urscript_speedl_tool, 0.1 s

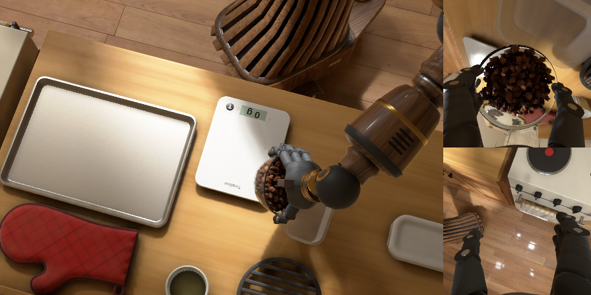R -541 1219 953, 7 90 -43, -99 0 -15, 126, tips 0 -75 145, 23 74 147, 0 74 147, -23 74 147. L 115 1304 327, -33 91 26, -8 24 -97, 126, tips 0 73 145, 23 -66 147, 0 -74 146, -23 -59 147. Camera 1424, -1 96 30, 100 1 0

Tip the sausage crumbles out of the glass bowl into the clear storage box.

speedl(in_tool([-0.001, 0.000, 0.000, 0.00, 0.00, 0.00]), a=5) # right
rq_move(0) # right
set_thumb([0.000, 0.000, 0.000]) # right
set_index([0.000, 0.000, 0.000]) # right
set_middle([0.000, 0.000, 0.000]) # right
set_ring([0.000, 0.000, 0.000]) # right
speedl(in_tool([0.009, -0.003, -0.013, 0.16, -0.23, -0.02]), a=5) # left
rq_move(24) # left
set_thumb([0.000, 0.000, 0.000]) # left
set_index([0.000, 0.000, 0.000]) # left
set_middle([0.000, 0.000, 0.000]) # left
set_ring([0.000, 0.000, 0.000]) # left
